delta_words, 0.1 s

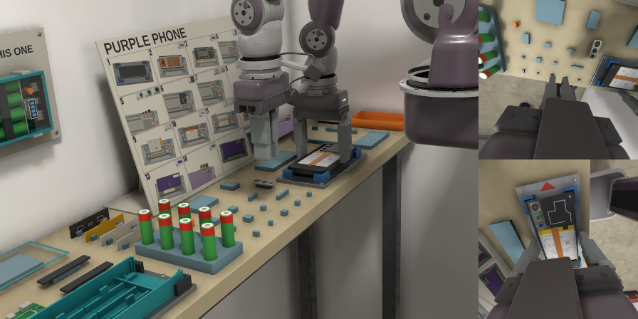R 137 360 1115, 1 100 0, 83 -1 -55, 81. L 23 291 932, 0 100 1, 55 0 84, 12. Base. Camera 394, -2 31 95, 100 7 0

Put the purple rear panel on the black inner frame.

R up 1 near 1 tipaway 0 open 5 L right 0 tipaway 0 B500500500
